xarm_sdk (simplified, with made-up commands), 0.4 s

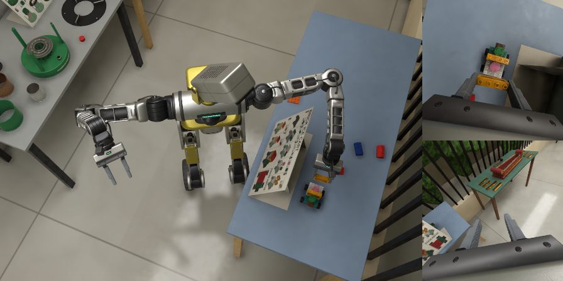R 374 -355 489, 77 28 -57, 34 -94 0, 50. L 355 456 155, 28 -13 -95, -44 -90 0, 63. Base. Camera 924 -24 1914, -42 1 -91, 11 99 -4
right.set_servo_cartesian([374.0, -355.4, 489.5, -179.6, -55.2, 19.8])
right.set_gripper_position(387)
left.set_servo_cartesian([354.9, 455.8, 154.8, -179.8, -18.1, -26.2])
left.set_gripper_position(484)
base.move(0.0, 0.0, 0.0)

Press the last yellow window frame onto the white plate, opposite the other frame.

right.set_servo_cartesian([374.0, -355.4, 489.6, -179.6, -55.2, 19.8])
left.set_servo_cartesian([348.2, 455.0, 128.0, -180.2, -17.9, -28.8])
left.set_gripper_position(407)
